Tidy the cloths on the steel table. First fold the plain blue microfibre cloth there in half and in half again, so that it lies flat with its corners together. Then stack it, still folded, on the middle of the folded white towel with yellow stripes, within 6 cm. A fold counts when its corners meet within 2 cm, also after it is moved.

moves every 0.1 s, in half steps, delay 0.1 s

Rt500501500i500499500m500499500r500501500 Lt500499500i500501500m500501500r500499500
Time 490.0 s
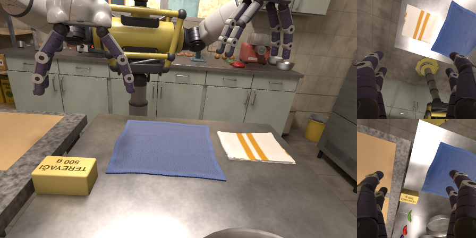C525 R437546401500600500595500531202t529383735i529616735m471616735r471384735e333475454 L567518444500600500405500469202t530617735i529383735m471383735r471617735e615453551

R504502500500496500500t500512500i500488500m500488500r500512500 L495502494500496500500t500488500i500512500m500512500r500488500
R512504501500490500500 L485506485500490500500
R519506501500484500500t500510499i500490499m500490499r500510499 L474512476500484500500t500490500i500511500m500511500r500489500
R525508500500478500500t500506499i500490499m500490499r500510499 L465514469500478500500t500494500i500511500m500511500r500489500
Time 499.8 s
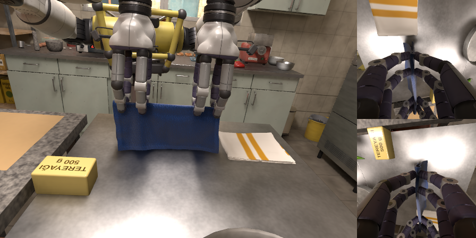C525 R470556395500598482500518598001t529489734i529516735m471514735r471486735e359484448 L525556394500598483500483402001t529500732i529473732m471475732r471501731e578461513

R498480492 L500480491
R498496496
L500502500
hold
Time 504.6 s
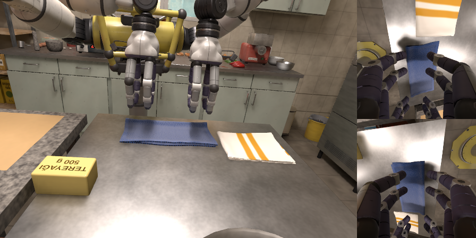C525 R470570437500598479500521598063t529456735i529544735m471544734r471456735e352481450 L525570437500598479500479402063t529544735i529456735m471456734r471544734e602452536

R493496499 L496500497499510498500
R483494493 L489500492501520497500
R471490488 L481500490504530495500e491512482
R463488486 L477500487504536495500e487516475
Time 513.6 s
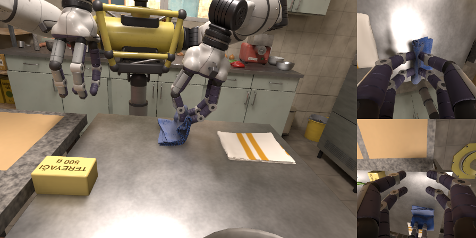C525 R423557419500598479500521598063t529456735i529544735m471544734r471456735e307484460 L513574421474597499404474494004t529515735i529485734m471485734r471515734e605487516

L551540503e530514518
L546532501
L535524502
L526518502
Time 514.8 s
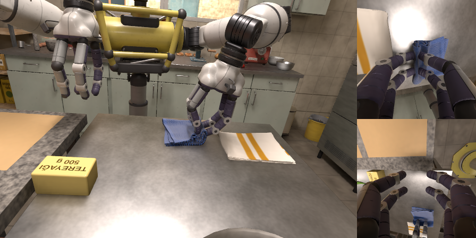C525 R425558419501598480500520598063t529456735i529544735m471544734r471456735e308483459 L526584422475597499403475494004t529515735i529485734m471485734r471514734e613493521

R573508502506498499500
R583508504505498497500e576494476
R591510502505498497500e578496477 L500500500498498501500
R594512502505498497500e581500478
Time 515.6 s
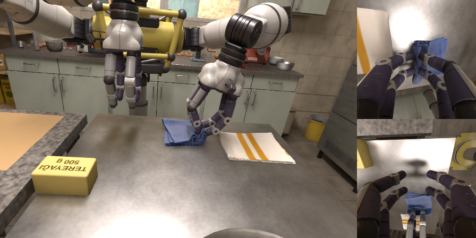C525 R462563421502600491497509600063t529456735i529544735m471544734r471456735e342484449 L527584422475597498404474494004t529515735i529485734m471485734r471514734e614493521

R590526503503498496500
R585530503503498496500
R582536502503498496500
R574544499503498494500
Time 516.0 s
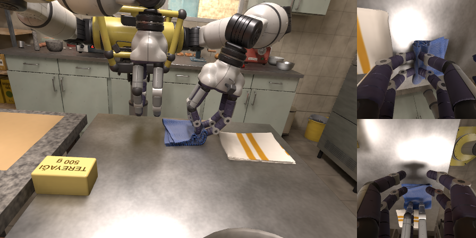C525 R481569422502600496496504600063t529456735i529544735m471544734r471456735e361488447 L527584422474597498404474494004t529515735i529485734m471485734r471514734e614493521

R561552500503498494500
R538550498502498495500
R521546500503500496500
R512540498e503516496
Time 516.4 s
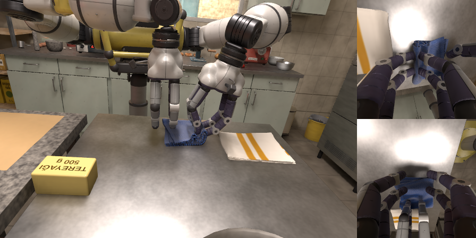C525 R493579423504600500495500600063t529456735i529544735m471544734r471456735e374495446 L527584422474597498404474494004t529515735i529485734m471485734r471514734e614493521

R511536499
R507526501
R503518501
R499510498
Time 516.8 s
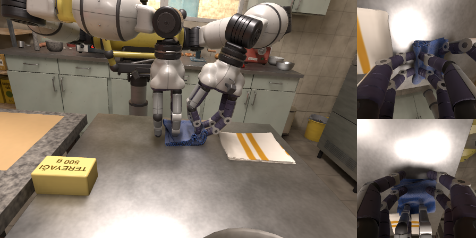C525 R495586423505600501495499600063t529456735i529544735m471544734r471456735e376499445 L527584422474597498404474494004t529515735i529485734m471485734r471514734e614493521

hold
R500502500
hold
hold
L497506499501500497500
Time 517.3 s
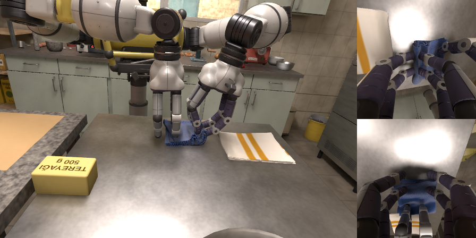C525 R495587423505600501495500600063t529456735i529544735m471544734r471457734e375499445 L527584422474597498404474494004t529515735i529485734m471485734r471514734e614493521

L493514499501500493500
Rm500499500r500499500 L491518500500500491500
L491516500500500491500
R496502502500502500500 L496512500
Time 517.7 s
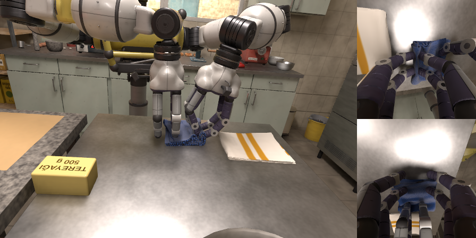C525 R495587423505600501495500600063t529456735i529544735m471544734r471457734e375499445 L525587422479598498402479494004t529514735i529485734m471485734r471514734e611492519

R492502502500506500500
R490502503500508500500
R490502503500508500500
R490502503501508502500m500500501r500499501 L500508500502500499500
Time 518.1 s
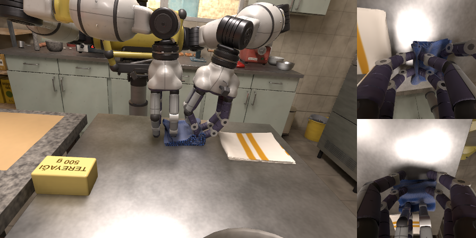C525 R494587423506600500499500600063t529456735i529544735m471543734r471456734e373499445 L525587422480598498402480494004t529514735i529485734m471485734r471514734e610491518

R490502503501508502500 L500508500
R490502503501508502500m500501501
R489502501500508500500
R494502501
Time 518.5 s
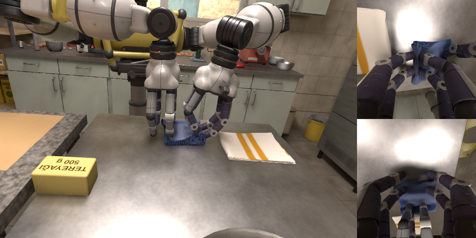C525 R492587424506600500506500600063t529456735i529544735m471543735r471455735e371498445 L525587422481598498402481494004t529514735i529485734m471485734r471514734e610491518

hold
Rm500502500r500500499
hold
R498502501501500502500
Rm500502500 L500502500500502500500
Rr500500501 L497490499500506500500
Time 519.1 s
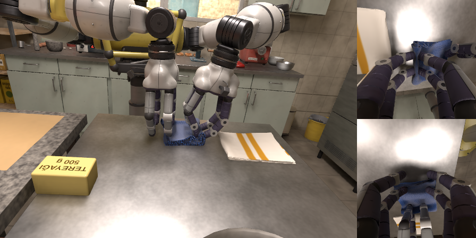C525 R491587424506600500507500600063t529456735i529544735m471543735r471456734e370498445 L525587422481598498402481494004t529514735i529485734m471485734r471514734e610491518

L495488498502510499500
Rm500502500 L491494496502516499500
L492506497500514500500
R502502499 L496516497500506500500e495504496
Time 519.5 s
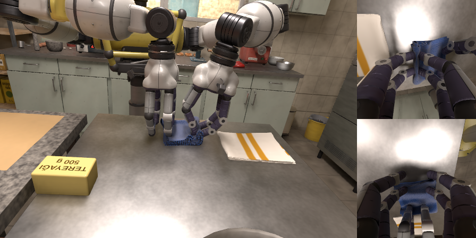C525 R491587424506600500507500600063t529456735i529544735m471544735r471456735e370498445 L524585422481598501402481503004t529514735i529485734m471485734r471514734e608491517

R501502502500502500500m500501500 L500516500e496500497
R497502506500506500500
R496502509500508500500
R496502509501510502500m500501500
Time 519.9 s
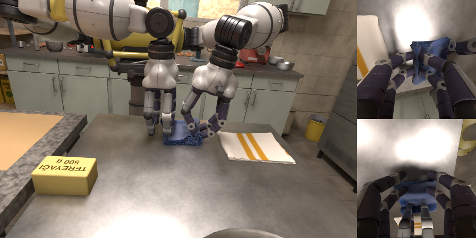C525 R491587425506600499510500599063t529456735i529544735m471544734r471456735e370498445 L523587421481598501402481504003t529514735i529485734m471485734r471514734e608492516

R496502509501510502500
R496502509501508502500
R495504507500506500500
R497504504m500501501
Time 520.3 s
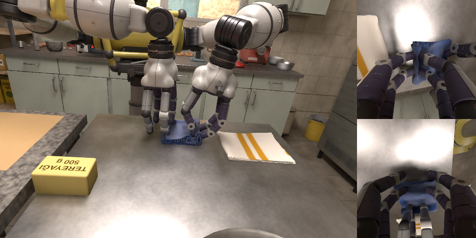C525 R490587427505600499517500599063t529456735i529544735m471544734r471456735e369497445 L523587421481598500402481504003t529514735i529485734m471485734r471514734e608491516

hold
hold
hold
hold
hold
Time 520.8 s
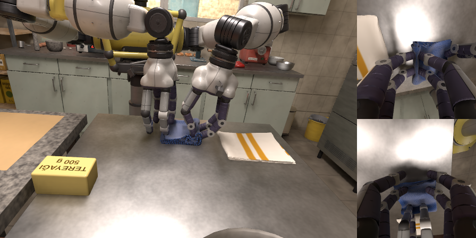C525 R490587427506600499518500598063t529456735i529544735m471543735r471456735e368496445 L523587421480598500402480504003t529514735i529485734m471485734r471514734e608492516

R499502498501500502500
hold
Rr500500499
hold
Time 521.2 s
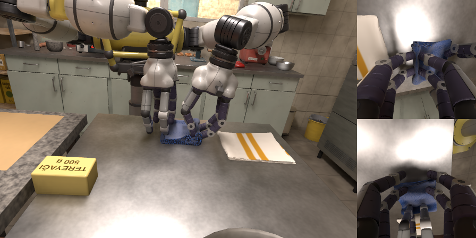C525 R490587427506600499518500598063t529456735i529544735m471544735r471457734e368496445 L523587421480598500402480504003t529514735i529485734m471485734r471514734e608492516

Rr500499500 L503504501t500472486i500539479m500539480r500461479
L504498500t500485491i500524488m500523488r500477488
L506494499t500502497i500501497m500501497r500499497
L509494500t500510500i500489501m500490501r500511500
L509496500t500510501i500487502m500489502r500511501
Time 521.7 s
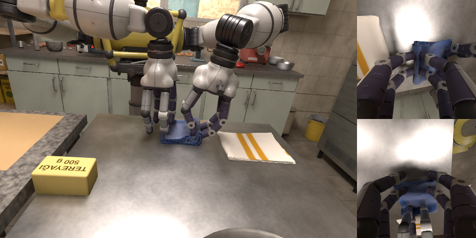C525 R490587427506600499518500598063t529456735i529544735m471544735r471456734e368497445 L524586421481598501402481504008t529518733i529484733m471483733r471517733e608491517

L508496498t500509502i500488502m500490502r500510502
L506490499499500498500t500503500i500496500m500496500r500504500
L506480499499500494500t500499500i500501500m500500499r500501500
L509470500500500491500t500499500i500501500r500499500
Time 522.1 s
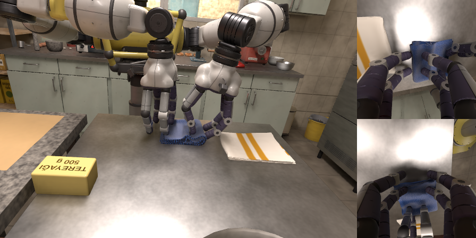C525 R490587427505600499518500598063t529456735i529544735m471544735r471456734e368497445 L526584421481598500402481504029t529527735i529472735m471473735r471527735e609491517

Rr500499501 L516464501501500488500t500495499i500507498m500507498r500493498
L524466499500500487500t500499500i500501500m500501501r500499500
L524474499500500487500t500501500m500499501
R500502500 L517484498500500491500
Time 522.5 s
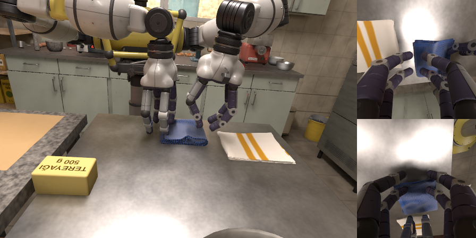C525 R490587427505600499518500598063t529456735i529544735m471544735r471456735e368496445 L531577421490599500401490504023t529524734i529476734m471476734r471524734e606485518

L510494497t500501500
L504498498
L500500500
hold
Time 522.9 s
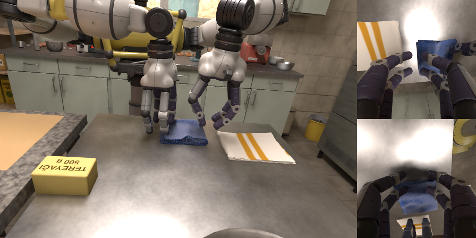C525 R490587427505600499518500598063t529456735i529544735m471544735r471456735e368496445 L533575421493600500400493504025t529526734i529475735m471474735r471526734e606483518

Rm500501500 L503504496503502496500
L507514487510502488500
L512522480516500483500
L513526477518500479500
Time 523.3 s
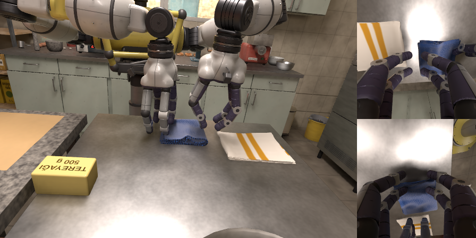C525 R490587427505600499518500598063t529456735i529544735m471544735r471456735e369496445 L534577420497600504400497505025t529526734i529475735m471474735r471526734e602484515

L513524482515502481500e429502456
L504524491
L501522497
L501518502498500496500
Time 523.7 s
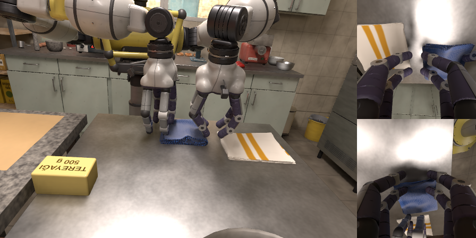C525 R490587427505600499518500598063t529456735i529544735m471544735r471456735e369496445 L536582417507599514400506505026t529526734i529475735m471474735r471526734e590485507

Rr500500499 L496508500499500498500
L488502499
L488504499
L493512499
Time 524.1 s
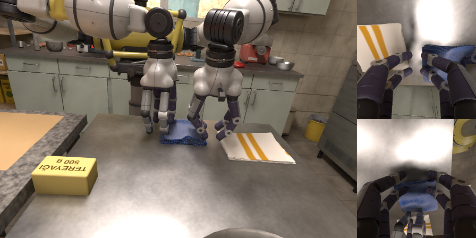C525 R490587427505600499518500598063t529456735i529544735m471544734r471456734e369496445 L535584417508599513400507505025t529526734i529475735m471474735r471526734e589486506

R501498497503500501500 L497514499
R505490493505500502500r500500501
R510484485509500500500
R521488471509500500500 Lt500501501
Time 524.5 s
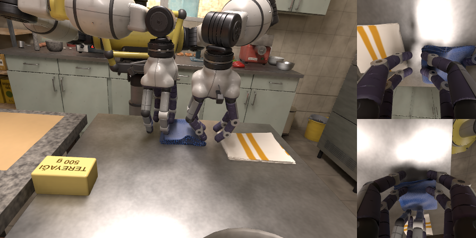C525 R490585426505600502518497598063t529456735i529544735m471544735r471456734e369497445 L534585417508599513400507505025t529525734i529475735m471474735r471526734e589487505

R524500469507500501500m500499500
R519512481
R508514494
R496508502
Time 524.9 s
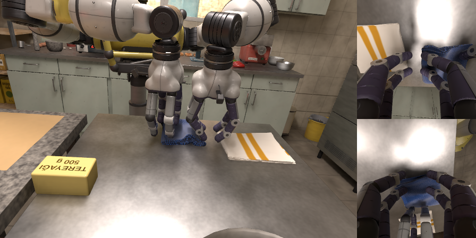C525 R494586422505600507518492598063t529456735i529544735m471544735r471456735e376500445 L534586417507599513400507505025t529525735i529475735m471474735r471526734e589487505

R491504500
R488502499
R488502499
R489502501
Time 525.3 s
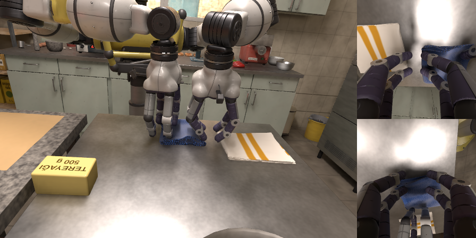C525 R493586422505600506518494598063t529456735i529544735m471544735r471457735e374500445 L534586417507599513400507505025t529525735i529475735m471474735r471526734e589487506

R491502500r500499500 Lt500502501
hold
hold
Lt500501500
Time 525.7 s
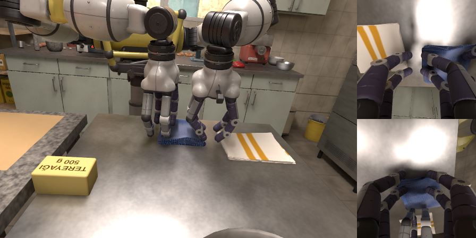C525 R491586422505600506518494598063t529456735i529544735m471544735r471457734e372499444 L534585417507599513400507505025t529526735i529475735m471474735r471526734e589487506

hold
R497496499r500498500 L500500500t500511500i500491500m500491500r500509500
R493482499 L498494501499500498500t500526500i500479500m500479500r500521500
R486466499503500501500 L496484500497498499500t500529499i500480500m500480500r500520500
R477450499 L491474500497498499500t500522499
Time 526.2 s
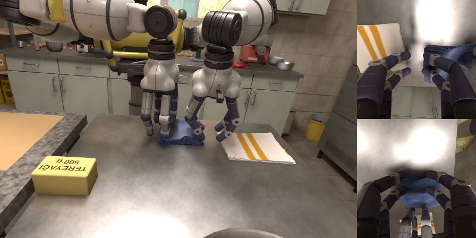C525 R491585422505600506518493598063t529456735i529544735m471544735r471456734e371499445 L534585417508599513400507505037t529532735i529470735m471469735r471531734e589486506

R463442499503500501500r500501500 L486468499497500499500t500508499i500495500
R443442499503500501500 L476466501497500499500t500497500i500506499m500506499r500494499
R425450494503500501500 L468468503497498499500t500484498i500521495m500521495r500480495
R416462495504500500500 L462476504496498497500t500496501i500498500m500498500r500502500
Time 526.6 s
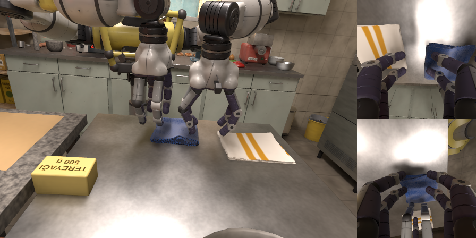C525 R482573421505600507518492598063t529456735i529544735m471544735r471456734e364493445 L531578417508599510400508504077t529557734i529454735m471454734r471546734e588483507

R412474496 L458484506496500497500t500497501
R408478497505500502500e421490510 L456490507497500499500e478482498
R408480497 L454494506498498501500
R410482496 L455496505496498500500
